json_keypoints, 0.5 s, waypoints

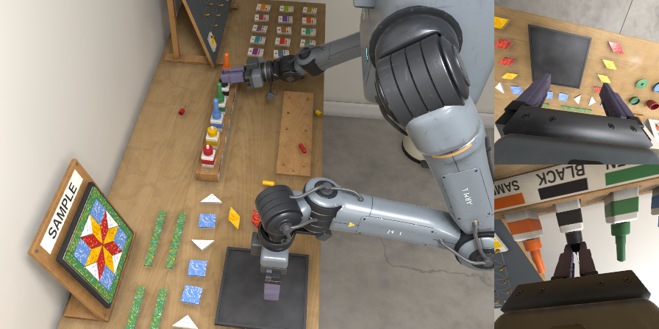R 429 -454 112, 98 1 -21, -1 100 0, 15. L 221 289 208, 0 0 -100, 0 100 0, 94. Base. Camera 218 822 1119, 7 -67 -74, -99 -11 0
{"right": {"points": [312.0, -454.8, 137.4, 429.4, -471.5, 112.0, 429.2, -436.7, 112.0]}, "left": {"points": [221.1, 289.0, 328.2, 221.2, 345.9, 208.1, 221.2, 231.9, 208.3]}, "base": [0.0, 0.0, 0.000]}

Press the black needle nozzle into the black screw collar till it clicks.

{"right": {"points": [310.3, -453.7, 137.7, 427.3, -463.8, 111.1, 427.3, -443.8, 111.1]}, "left": {"points": [220.3, 290.0, 328.7, 220.3, 347.0, 208.7, 220.4, 233.0, 208.8]}, "base": [0.1, 0.0, 0.000]}
